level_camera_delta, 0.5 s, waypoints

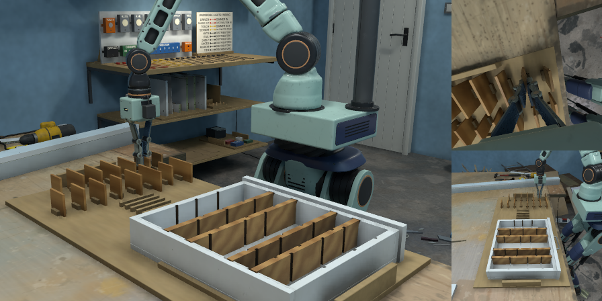R -234 433 1471, 1 100 0, 71 -1 71, 5. Base. Camera 1268, 0 26 96, 100 -1 0

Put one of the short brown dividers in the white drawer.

R500479500500500500495 B500500500
